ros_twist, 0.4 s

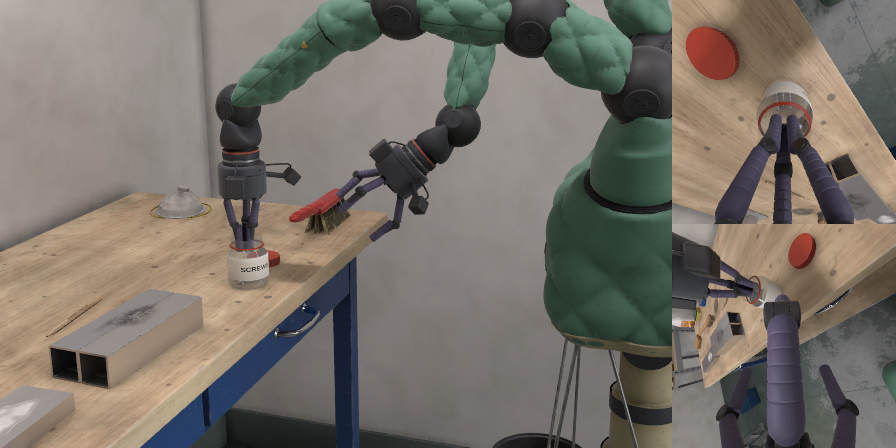R 509 146 121, 71 29 -64, 3 -92 -39, 102. L 678 214 74, 0 0 -100, -97 25 0, 8. Camera -55 1645 580, 35 -89 -28, -93 -36 -2

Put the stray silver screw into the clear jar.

right_twist: {linear: {x: 0.000, y: 0.000, z: 0.000}, angular: {x: 0.00, y: 0.00, z: 0.00}}
right_gripper: {position: 0.102}
left_twist: {linear: {x: 0.001, y: 0.000, z: 0.000}, angular: {x: 0.00, y: 0.00, z: 0.00}}
left_gripper: {position: 0.023}
